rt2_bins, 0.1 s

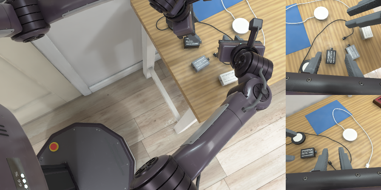R 699 99 115, 35 60 -72, 87 -50 0, 24. L 621 179 115, 45 -21 -87, -43 -90 0, 54. Camera 310 -92 860, 10 21 -97, 88 -47 -1

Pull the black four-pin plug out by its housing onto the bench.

1 128 128 128 128 128 128 199 128 128 128 128 128 128 130
